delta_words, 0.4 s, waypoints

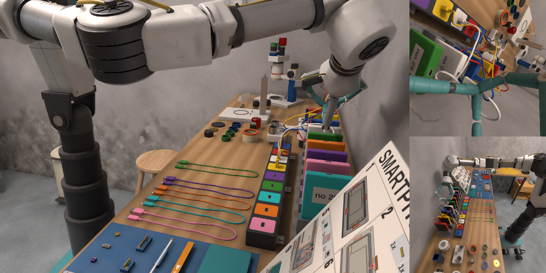R 288 211 721, 15 65 74, 28 -75 60, 0, tips 0 -4 164, 6 2 168, -8 2 167. Base. Camera 409, 0 36 93, 100 1 0

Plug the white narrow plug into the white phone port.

R left 37 away 5 ccw 2 tipright 1t500505497i487494492m511496493 B500500500
